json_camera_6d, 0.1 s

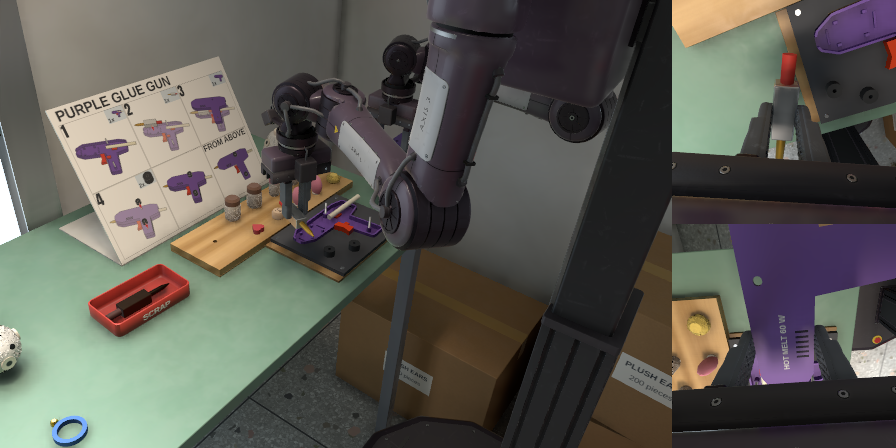R 117 -156 1294, -6 83 55, 83 35 -44, 52. L -73 -27 1078, -6 84 54, 86 -23 45, 21. Base. Camera 705, 6 -83 -55
{"right": {"position": [0.117, -0.156, 1.294], "rotation": [0.558, -0.428, 0.711, 0.827, 0.349, -0.440], "gripper": 0.052}, "left": {"position": [-0.073, -0.027, 1.078], "rotation": [-0.504, -0.494, 0.708, 0.861, -0.229, 0.454], "gripper": 0.021}, "base": [0.000, 0.000, 0.000]}

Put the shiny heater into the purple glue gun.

{"right": {"position": [0.117, -0.156, 1.294], "rotation": [0.558, -0.428, 0.710, 0.827, 0.350, -0.439], "gripper": 0.042}, "left": {"position": [-0.058, -0.050, 1.120], "rotation": [-0.167, -0.550, 0.819, 0.984, -0.042, 0.172], "gripper": 0.012}, "base": [0.000, 0.000, 0.000]}
